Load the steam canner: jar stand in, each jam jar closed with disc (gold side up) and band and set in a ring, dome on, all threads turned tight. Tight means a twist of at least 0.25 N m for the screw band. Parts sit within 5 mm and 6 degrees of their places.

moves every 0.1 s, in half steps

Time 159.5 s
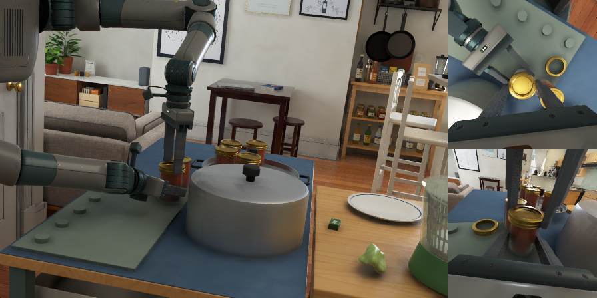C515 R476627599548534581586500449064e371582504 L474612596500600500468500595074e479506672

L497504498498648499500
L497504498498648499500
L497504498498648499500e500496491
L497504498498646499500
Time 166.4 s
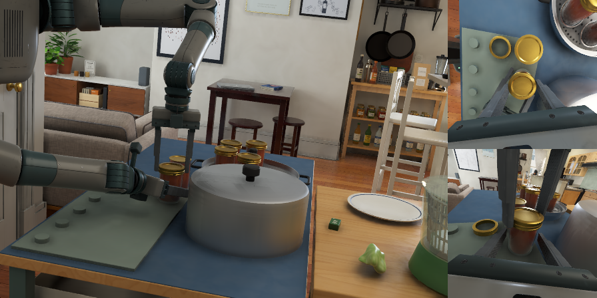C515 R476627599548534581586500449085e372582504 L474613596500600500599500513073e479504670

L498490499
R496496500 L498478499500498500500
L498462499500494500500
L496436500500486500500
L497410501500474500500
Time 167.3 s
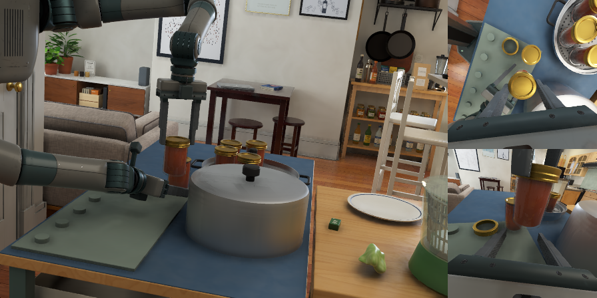C515 R476627599548534581586500449085e372582504 L476593597500600500592500539073e476493677

R469498503 L596406554500384500500e479468557
R457498503 L612424565501378498500e481478554
R453496506 L625444572501376498500e484486546
R459498504 L630456575501376498500e488494534
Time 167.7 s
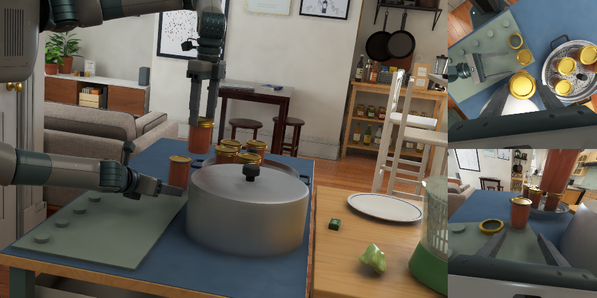C515 R470627600548535581586500449085e369581501 L494578607499600500544501590073e473488687

R473496503 L634468575501376498500e495518529
L638476577501374498500
R493496501 L639486580501374498500
L639492580501374498500
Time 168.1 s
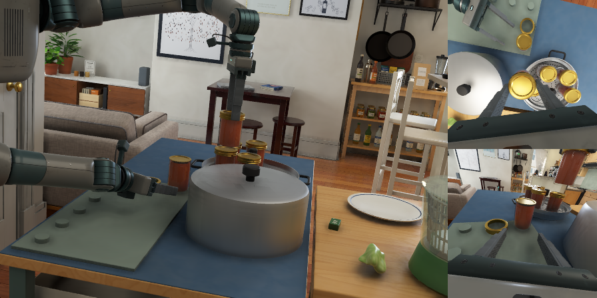C515 R468627601548534581586500449085e368581499 L516575619499600500476500597073e472491691

L637498579501376498500e512516475
L635504578501376498500e516514459
L628514574504380497500
L619524566504388497500
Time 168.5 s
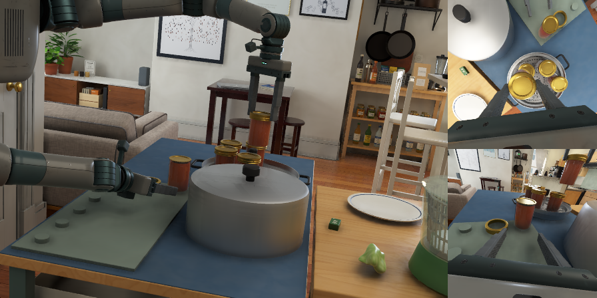C515 R467627601548534581586500449085e368581499 L538576632499600499420499560073e474493687

L592526552502410497500
L565526536502434497500
L532516520501462498500
L511506509501482498500
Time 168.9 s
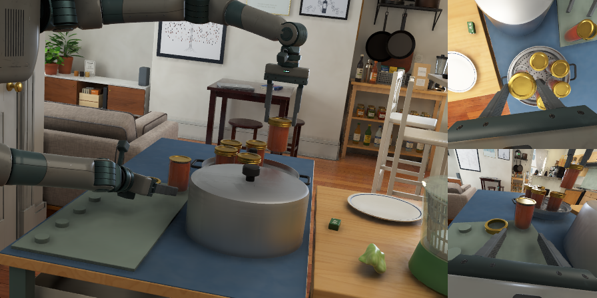C515 R468627601548534581586500449085e368581499 L551581639499600500402499521073e476498681

hold
hold
hold
hold
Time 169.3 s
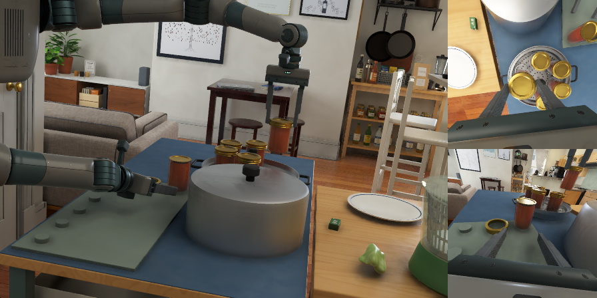C515 R467627600548534581586500449085e368581499 L551581640500600500402500518073e477499680

L497508498
L496526500
L496556500e508532482
L495582502e508544482
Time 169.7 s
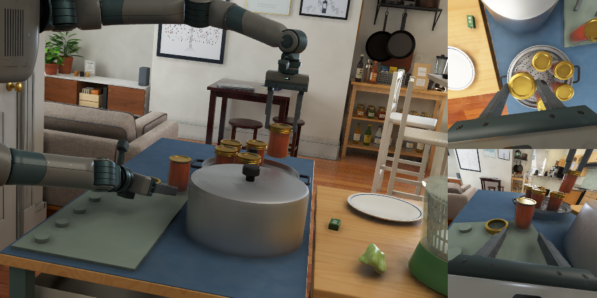C515 R467627600548534581586500449085e368581499 L551587640500600500402500518073e477501680

L495600502e512554475
L495606502e510560474
L496594500e508558473
L496574500e507550474
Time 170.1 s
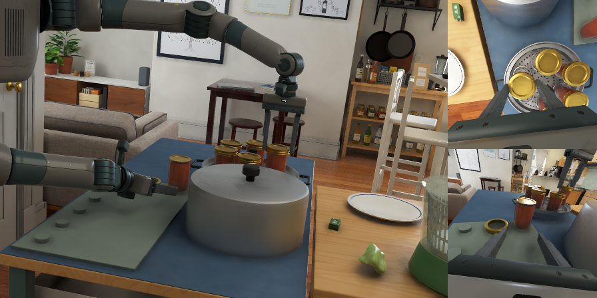C515 R468627600548534581586500449085e368581499 L551604640500600500402500518073e478509677

L494548499e506538478
L496526500e504526481
L495510502e503516486
L495504502500500500513
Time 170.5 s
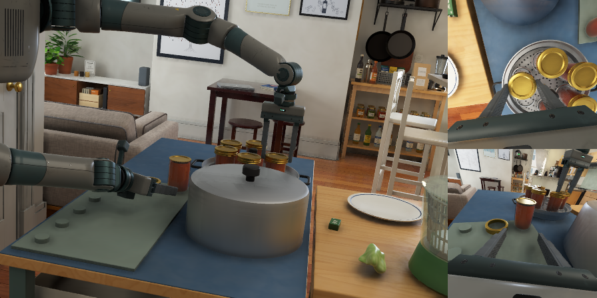C515 R467627601548534581586500449085e368581499 L551609640500600500402500518073e479513676

hold
hold
hold
hold
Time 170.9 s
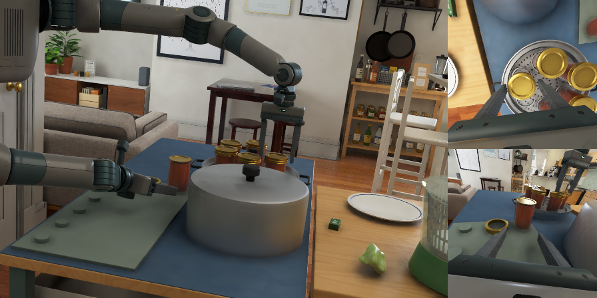C515 R467627600548534581586500449085e368581499 L551610640500600500402500518086e479513676

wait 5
L496494500
hold
hold
hold
hold
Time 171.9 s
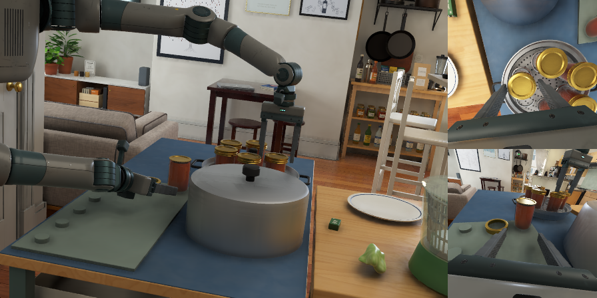C515 R467627600548534581586500449085e368581499 L551609640500600500402500518086e479513676

L494480499
L488460498500498500500
L466430495500490500500e490468538
L439410491500478500500
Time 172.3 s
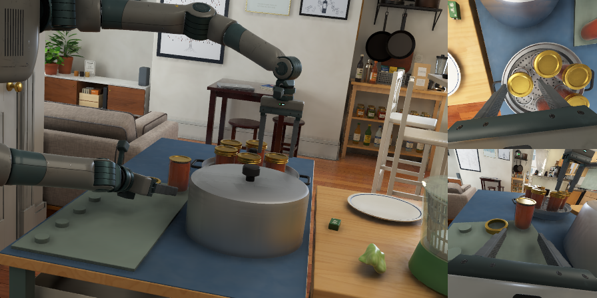C515 R468627600548534581586500449085e368581499 L549603639500600500401500516086e478510679

L405410486501456498500
L380422481500434500500
L361444477500418500500e470448575
L355460476499408502500
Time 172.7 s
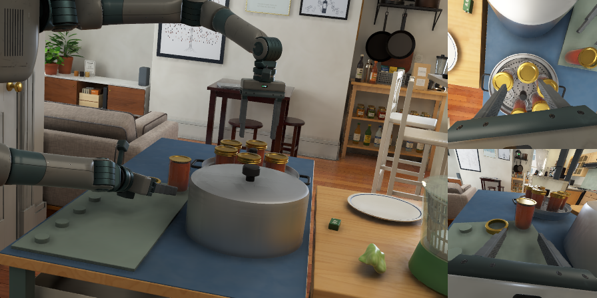C515 R467627601548534581586500449085e368581499 L531592636501600500402501481086e473501693

L353474475499404502500
L351482476500400504500
L348488477500398504500
L348494477500398504500e482488531
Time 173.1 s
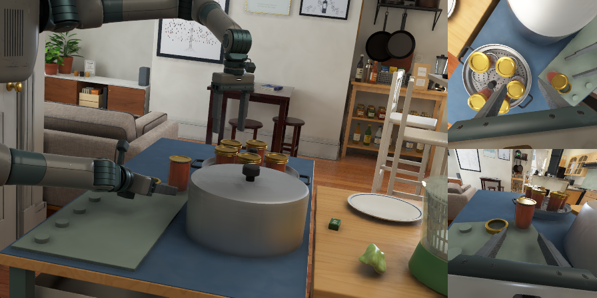C515 R467627600548534581586500449085e368581499 L508589632501600500426501433086e468497703

L349500475501400503500e488504525
L351506476499402502500e492512518
L351512476499402502500e496522516
L354520478499402502500e502532505
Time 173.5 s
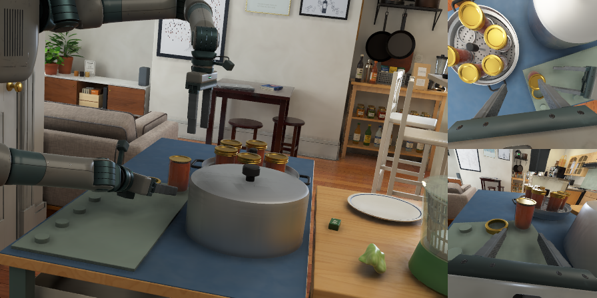C515 R467627600548534581586500449085e368581499 L486590628501600500472500404086e466498708

L357530477501402503500e509534496
L361540477499402502500e514546483
L370562478499400502500e520552472
L381586479499402502500e525560464
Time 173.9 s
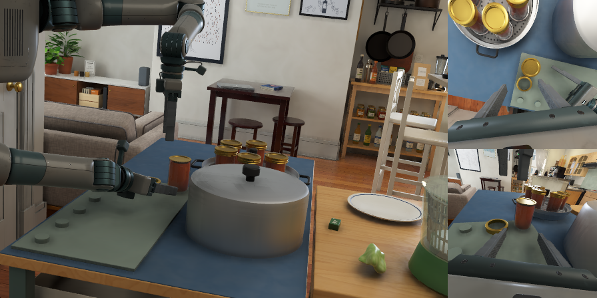C515 R467627600548534581586500449085e368581499 L465598625501600501525500403086e468504706

L409612486498418503500e524564456
L439626491499438502500
L466616495499464502500
L482590499
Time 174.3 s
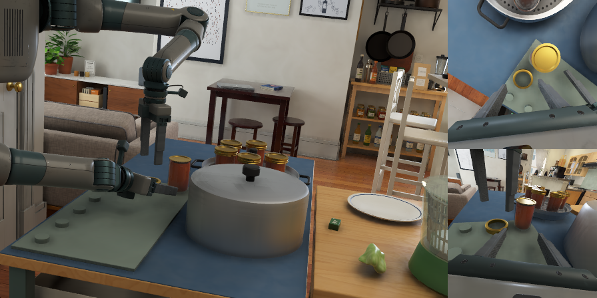C515 R467627600548534581586500449085e368581499 L455617623500600501555501417086e471514699

L491554500
L496526500498498499500
hold
hold
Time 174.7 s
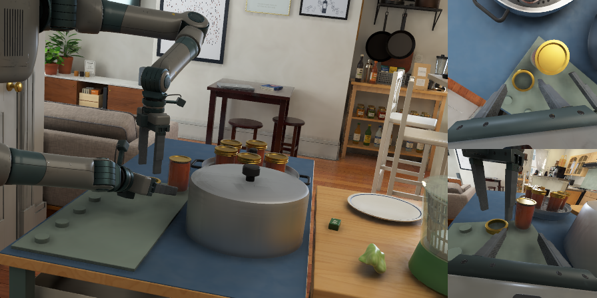C515 R467627601548534581586500449085e368581499 L455622623500600500557500418086e472518698

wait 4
L498500499
hold
hold
L498498499
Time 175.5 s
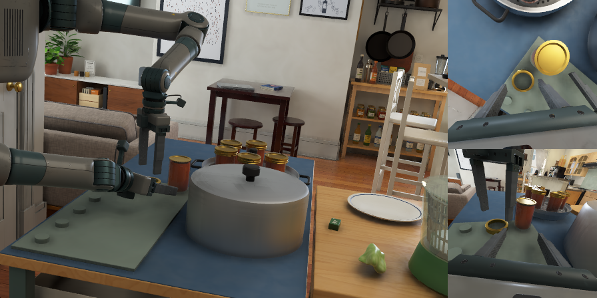C515 R467627600548534581586500449085e368581499 L455622623500600500557500418086e472518698

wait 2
L498510499
L497524498
L497546496
L497558496e507528474
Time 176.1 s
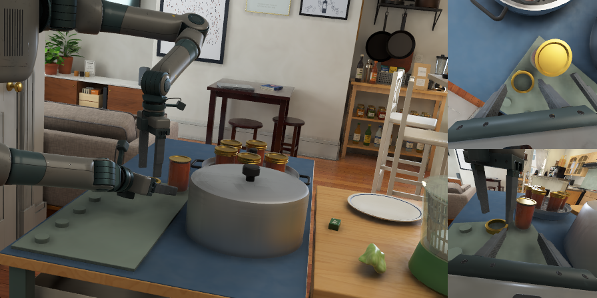C515 R467627601548534581586500449085e368581499 L455624623500600500557500418086e472520697

L497556496
L497542498
L497524498
hold
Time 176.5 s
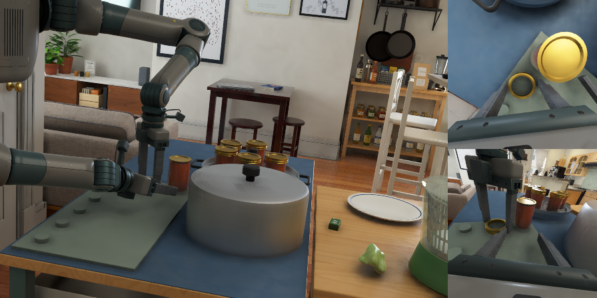C515 R467627600548534581586500449085e368581499 L455633622500600500557500418086e473524694

hold
hold
L498498499500500500481
hold
